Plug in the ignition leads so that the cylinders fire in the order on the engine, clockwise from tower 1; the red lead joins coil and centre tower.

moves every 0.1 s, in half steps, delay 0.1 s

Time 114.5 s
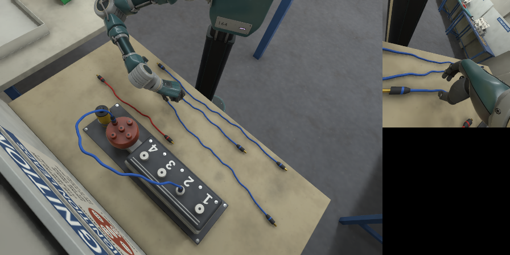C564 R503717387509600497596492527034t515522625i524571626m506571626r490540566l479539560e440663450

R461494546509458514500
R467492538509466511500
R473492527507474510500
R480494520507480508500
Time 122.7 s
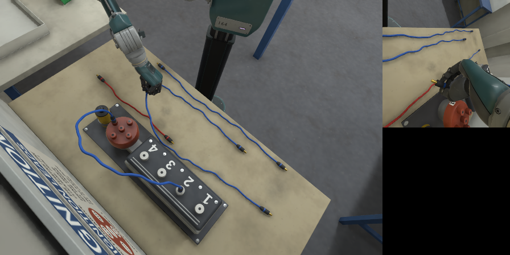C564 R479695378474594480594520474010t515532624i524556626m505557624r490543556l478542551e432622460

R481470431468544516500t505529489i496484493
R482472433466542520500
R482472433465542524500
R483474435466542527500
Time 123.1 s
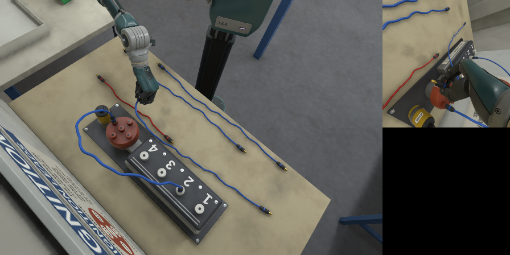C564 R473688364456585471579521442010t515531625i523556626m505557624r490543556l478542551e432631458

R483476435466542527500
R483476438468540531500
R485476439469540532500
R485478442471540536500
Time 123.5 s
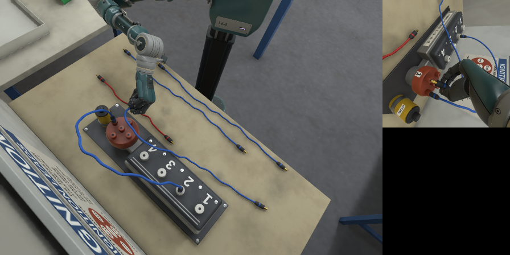C564 R468683351434568469555516418010t515531625i523556626m505557624r490543556l478542551e437656448

R485480442475540538500
R482484443476538540500
R481490444478538541500
R475502452482538541500
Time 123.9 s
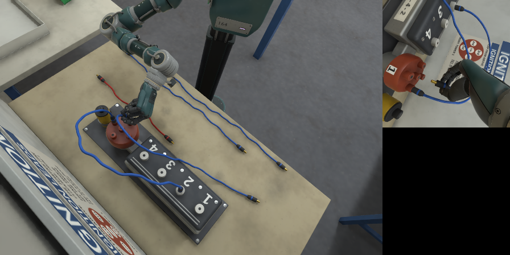C564 R464678339413544479527509404010t515531625i523556626m505557624r490543556l478542551e448673431

R472514460486536539500
R469530475490530535500
R470540490493524530500
R474538501496514519500
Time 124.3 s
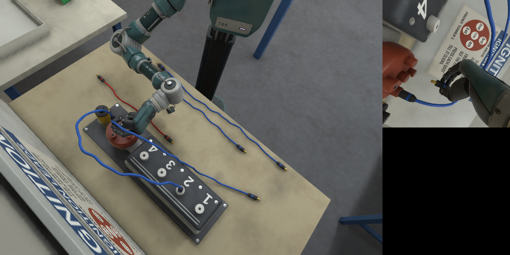C564 R457679331402518499502503400010t515531625i523556626m505557624r490543556l478542551e457679420

R480528503497508510500
R490516503
hold
hold
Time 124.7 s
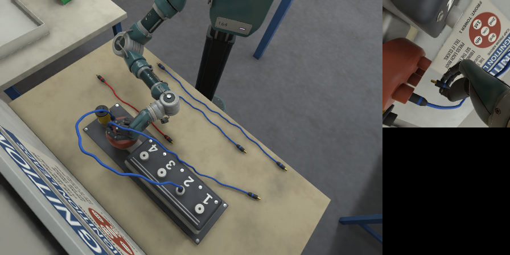C564 R452685331401509506494500400010t515531625i523556626m505557624r490543556l478542551e458681421

hold
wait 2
R503498502
hold
hold
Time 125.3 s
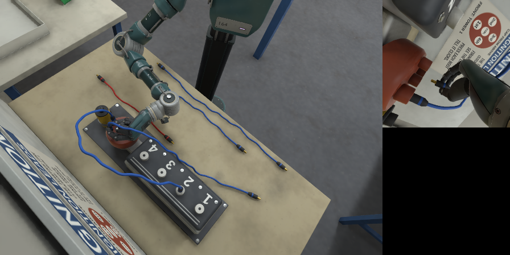C564 R452685331401509506494500400010t516531625i523556626m505556624r490543556l478542551e458681421

R503498502
hold
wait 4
R502502501497500498500
R503508500495500496500
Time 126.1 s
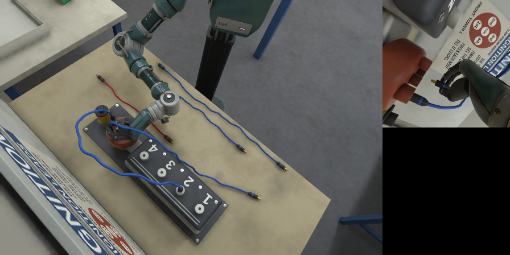C564 R452685331401509506494500400010t516531625i523556626m505556624r490543556l478542551e458681421

R501512498492500494500
R501514498492500494500
R500512500494500495500
R503510500495500496500
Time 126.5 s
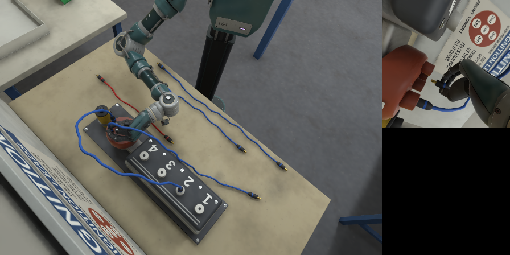C564 R452688331401514505494496400010t516531625i523556626m505556624r490543556l478542551e459682422

R503504500497500498500t503530488m500490495
hold
hold
hold
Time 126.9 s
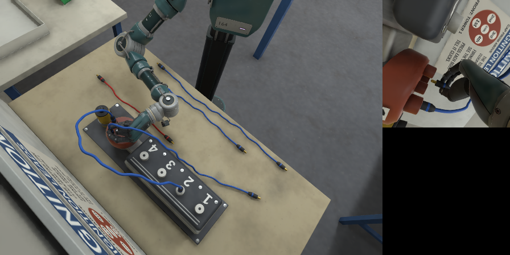C564 R452689331401515505494494400010t515531625i523556626m505556624r490543556l478542551e459683422

hold
hold
R502500504498500499500
R502504504e494496501
R503506502
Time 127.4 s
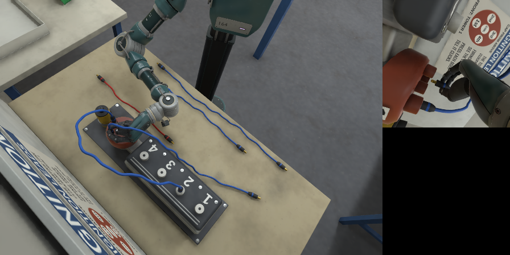C564 R452689331401515505494494400010t515531625i523556626m505556624r490543556l478542551e459683422

R502506501
R503508502
R503506502
hold
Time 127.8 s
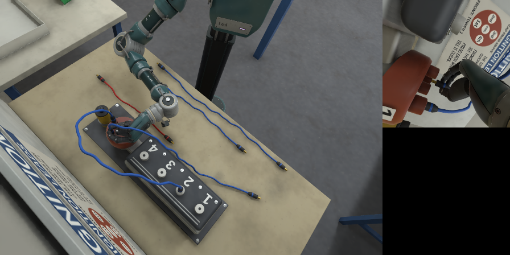C564 R452691331401516505494493400010t515531625i523556626m505556624r490543556l478542551e459683422

R502502501
hold
hold
R503500502
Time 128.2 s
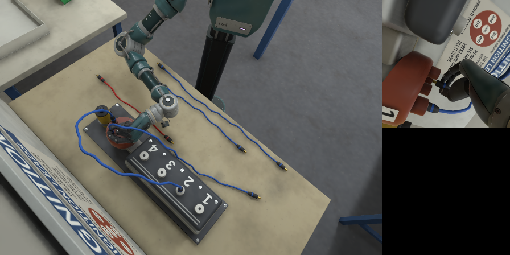C564 R452692331401516505494493400010t515531625i523556626m505556624r490543556l478542551e459683422

hold
R503502502t504534486i497482492m500488495
R502510504498500499500t504536484i497481491m500487494
R502518504495500496500t504537483
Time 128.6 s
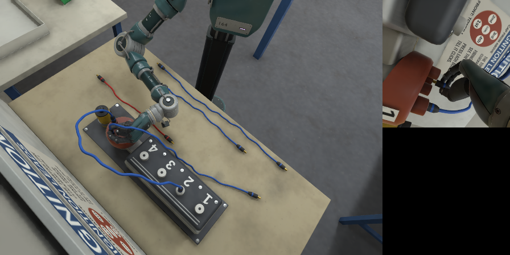C564 R452692331401516505494493400010t515531625i523556626m505556624r490543556l478542551e459683422

R502522504495500496500m500486493
R502520507495500496500t504537483i491484493
R504520508497500498500t506537483
R502522507498500496500i492483492m498484492
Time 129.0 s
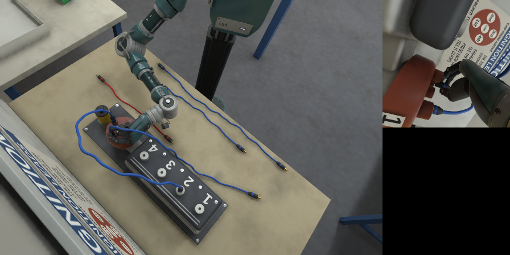C564 R452694331401517504494488401010t514532625i528555625m508557624r490543556l478542551e460684423

Rt509536484i495480491m497482491
R502510504
R501508506t512535483i497479490m495481489
R501510506500500500500t513536483i495480490m499482490
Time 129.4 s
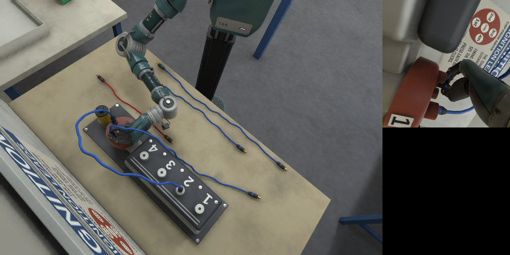C564 R452696331402518504494487401010t511532624i524556626m506558625r490543556l478542551e460684424

hold
hold
R502498504t511528489i497485493m501487493
Rt504510498i498495498m501495498
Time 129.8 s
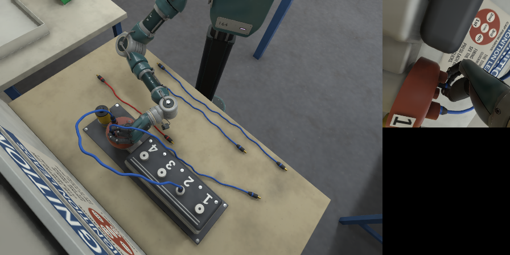C564 R452696331402518503494486401010t510532624i525556625m503558625r490543556l478542551e460684424

R502496504t500499500i499500500m501500500
R502494504i499501500m500501500
R505490504t500498500i499501500m500501500
R512488504t500498500i499502500m500502500
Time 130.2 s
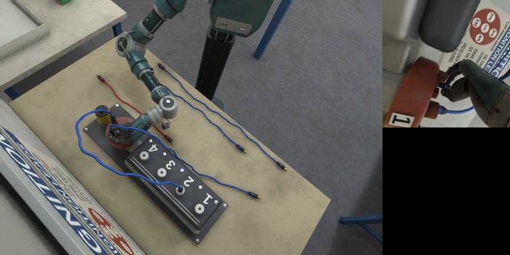C564 R452696331402518504494487401014t510531624i524558626m505560626r490543556l478542551e460684424

R526486502t501495499i500506499m500505499r500499501l500499501
R540484499t503495500i500509499m500508499r500499502l500499504
R556472498498496496500t503497500i500507499m501505500r500498506l500499503
R567458499495492489500t503499500i500503500r500499504l501498503
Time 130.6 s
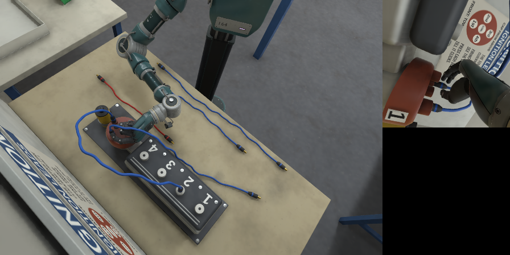C564 R456693331402518504494487401024t511527624i524565625m505566625r490542557l478541553e461685423

R575440503490482476500t502500500r500499507l501498504
R575428503488474466500r500499505
R576426501487470461500r500499503e494492491
R579434493488468459500t501499500i500501500m500501500r500500502l500500501
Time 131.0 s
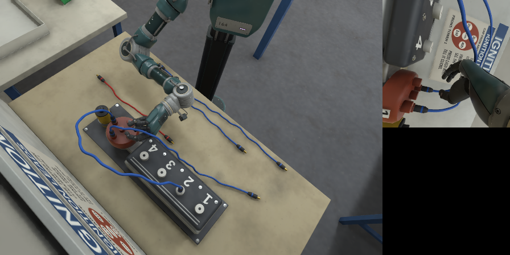C564 R471683331406533491503482402027t514526624i524568625m506568625r490541564l479538558e464686420

R585444485489466460500l500501501
R587456482492464460500t500499500m501502500
R587462479492464460500i500501500
R586468476495464459500t500499500i500501500m500501500
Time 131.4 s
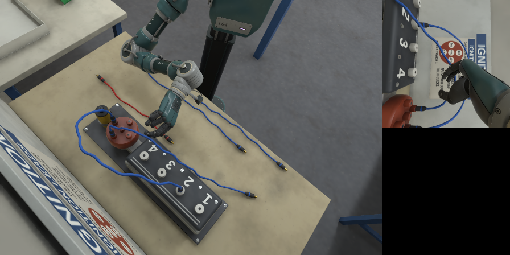C564 R488672327424556468519472406029t515525624i524569625m506569625r490541566l479539559e466686416

R585474475497464460500
R583476474497462460500t500499500i500501500m500501500e511498481
R583476474498462462500
R582476473500462463500t500499500i500501500m500501500
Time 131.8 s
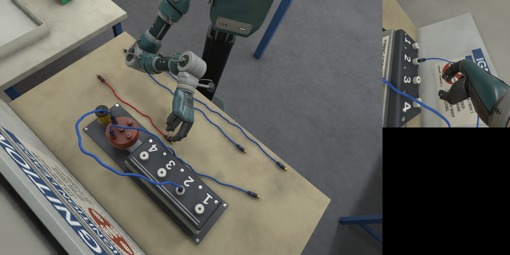C564 R506667321453573450533462414031t515524624i524570625m506570625r490541566l479539559e470687412

R579478473502462464500
R575480475502464467500i500501500
R568482478503470472500
R560484479503476480500
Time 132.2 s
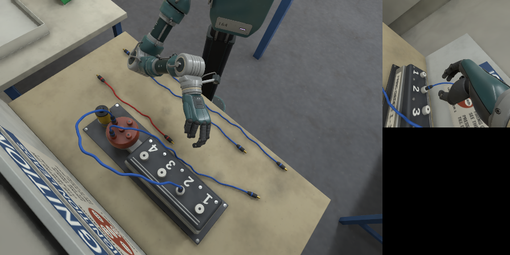C564 R523663315487581443544453423033t515523624i524571625m506571625r490541566l479539559e473686407

R547488483501486488500
R535492489
R521496495498498499500
hold
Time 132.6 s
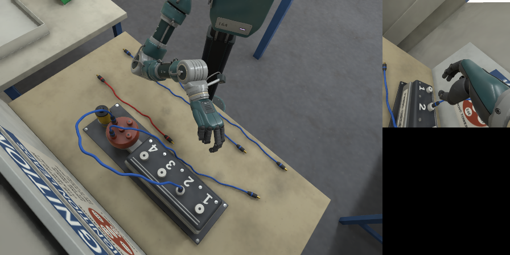C564 R534661311502582443547449428033t515523624i524571625m506571625r490541566l479539559e477685401

hold
hold
R503500502
hold
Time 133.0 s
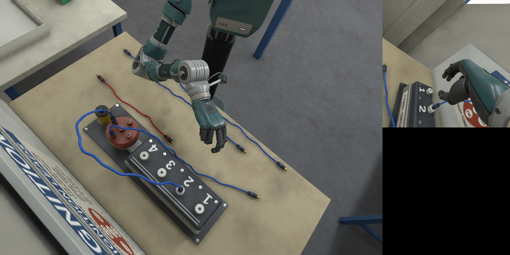C564 R535661311502582443547449428033t515523624i524571625m506571625r490541566l479539559e478685401

hold
R503500502
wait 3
B501504500
B504514499
B508530498
B511544497
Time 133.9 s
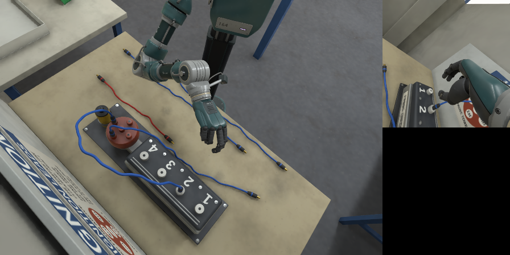C564 R535661311502582443547449428033t515523624i524571625m506571625r490541566l479539559e480685400

B513555497
B515559497
B515557497
B513549497
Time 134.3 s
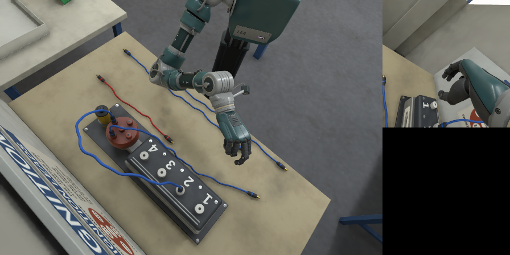C564 R555661301502582443547449428033t515523624i524571625m506571625r490541566l479539559e499685392

B509538497
B506523498
hold
hold
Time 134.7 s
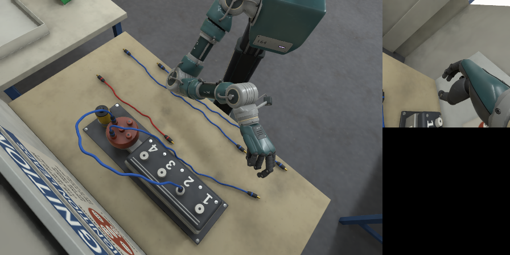C564 R569661294501582443546449427033t515523624i524571625m506571625r490541566l479539559e513685385

hold
hold
hold
hold
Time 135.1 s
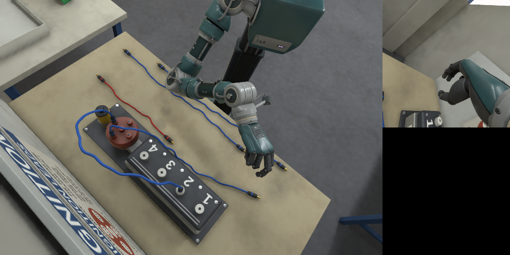C564 R567661294501582443546449427033t515523624i524571625m506571625r490541566l479539559e513685385

R504500501
hold
hold
R514512498504506501500
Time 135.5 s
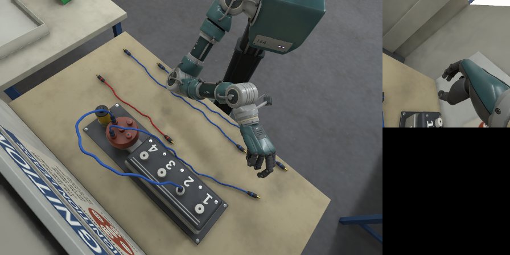C564 R568661294501582443546449427033t515523624i524571625m506571625r490541566l479539559e513685385

R529526491510512500500
R543544485516520499500
R550554479520526497500
R558572478526536494500e560498465
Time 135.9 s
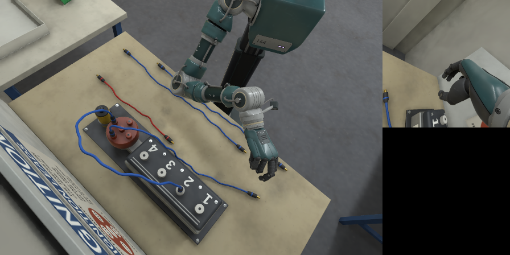C564 R573666292497586448540454421033t515523624i524571625m506571625r490541566l479539559e520687382

R562584476531542491500e546480454
R552594476531546488500e536474454
R541600478531546485500e550492472
R528604486529546481500e560510492
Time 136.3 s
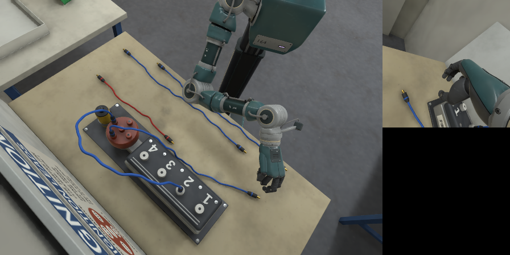C564 R584683288492595469513470406033t515523624i524571625m506571625r490541566l479539559e530685374

R519604491525546479500
R508602496523544479500
R502596497520542480500
R500586500514534481500e518508506
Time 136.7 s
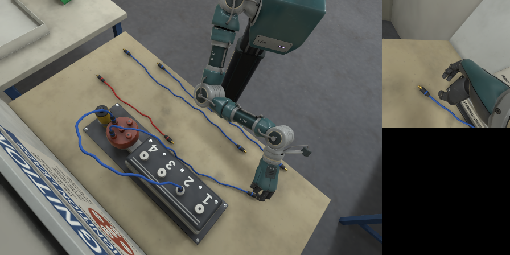C564 R588705286498599489479489403033t515523624i524571625m506571625r490541566l479539559e542688375

R500572500509526484500e502502501
R497554500504516491500e498502503
R502538501
R503518502
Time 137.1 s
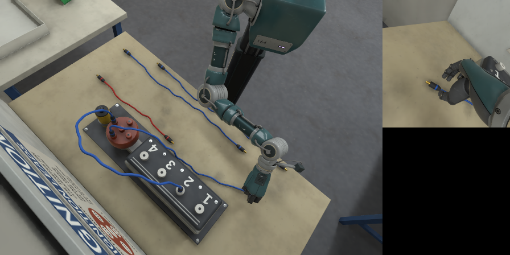C564 R587720286508600496460500409033t515523624i524571625m506571625r490541566l479539559e545690376

R502506501
hold
hold
hold
hold
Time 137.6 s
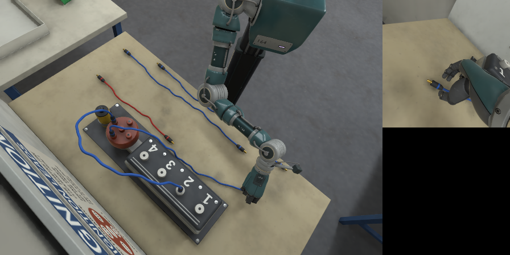C564 R588723286508600496459500409033t515523624i524571625m506571625r490541566l479539559e545690377

R499496502
hold
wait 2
R507504500t500502500i500499500m500499500
R513510499502498501500t501506499i500497499m500497499r500500498l500500499
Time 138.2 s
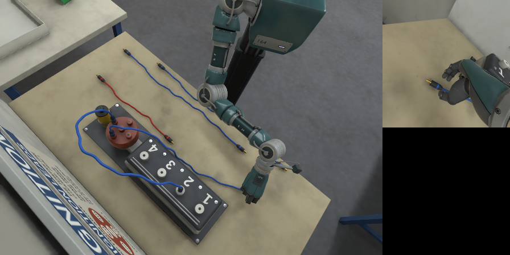C564 R587723286508600496459500409033t515523624i524571625m506571625r490541566l479539559e545690377

R516518499t500501500i500499500m500499500r500499500l500500501e505496494
R513522499t500506499i499497500m500497499r500500499l501500500e498494493
R506524499t500499501i500500501m500500501r500500501l500500501e492494494
R502520501t500502500i500499500m500498500e491494496
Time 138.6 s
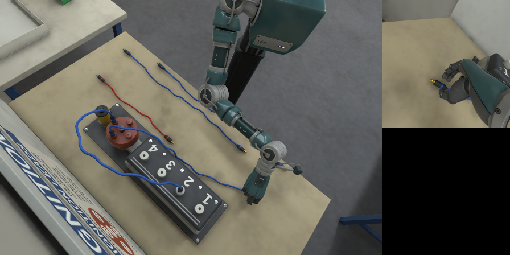C564 R589726285508600497460500408027t515527624i524569625m506569625r490540566l479539559e546690376

R500518503t500497501m500500501
R502512501
Rm500501500
hold
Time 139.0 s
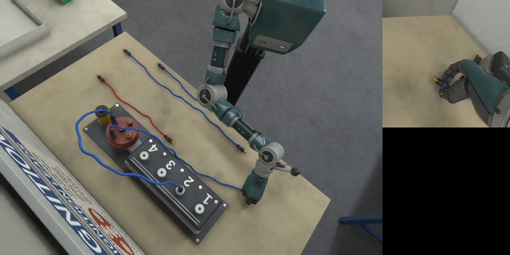C564 R589730285508600497460500408027t515526624i524568625m506567625r490540566l478539560e544689376

R503502502t500503500i500498500m500497500
Rt500506500i500496500m500496500
Rm500496500
Rt500505500i500496500m500496500
Rt500505500i500496501m500496501
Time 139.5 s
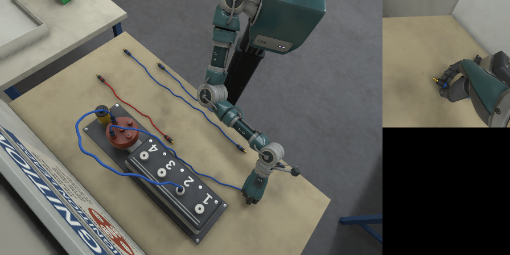C564 R590730285508600497460500408019t515530625i524565625m506564625r490540566l478539560e545689376

Rt500505500i500496501m500496501
Rt500500499i500494500m500501501
Rt500507497i500496498m500497498
Rt501519493i499492496m500492496r500500497l501500498
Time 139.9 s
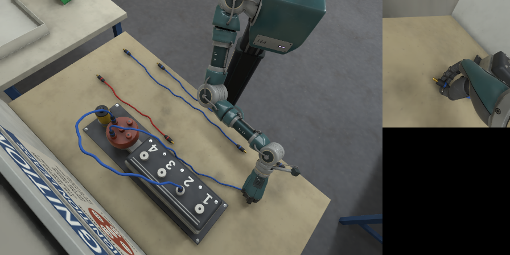C564 R590730285508600497460500408015t515532625i524561626m506562626r490540566l478539560e545689376

Rt503528489i498489495m499488494
Rt504529488i497487495m499487494r500500497l501500497
Rt503527489r500500497
Rl501500497
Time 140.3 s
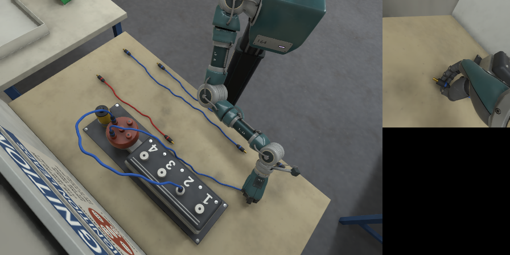C564 R590730285508600497460500408011t515535624i524561625m506561624r490540563l479539558e545689376

Ri498486495r500500497
Rr500500497l500500498
Rl500500498
Rr499501497l500500498
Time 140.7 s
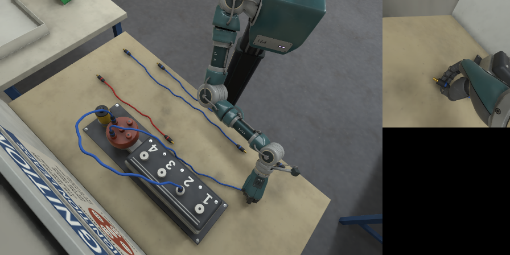C564 R590730285508600497460500408011t515535624i523561625m506561624r491540560l479539554e545689376

hold
hold
R502482501500496503500r500501499l500501499
R502462501502494504500
R503436500504486508500
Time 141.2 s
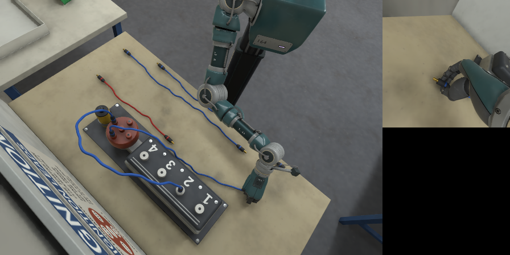C564 R590729285507600497461501408011t515535624i524561625m506561625r490541557l479540552e545689375

R503420500511476513500t504526489r500501499l500501499
R503408500515464521500
R497406500517458527500e487440446
R482408507518456530500e477440451
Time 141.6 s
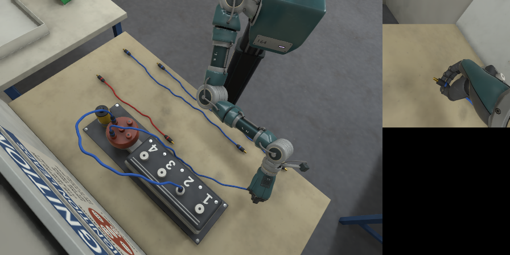C564 R589714285498600504476504403011t515535624i524561625m506561625r490542556l478541551e543683369

R463414513516456532500e465444462
R445430522515456533500e453454476
R427442526513456537500
R412458532511458540500
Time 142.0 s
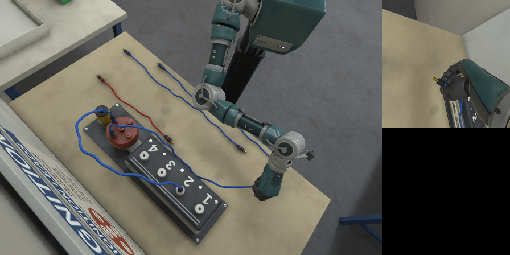C564 R582697288474596511505513401011t515535624i524561625m506561625r490542556l478541551e536672362

R404468534507460542500
R398478537504464542500
R393480538498466543500
R388482542494468545500
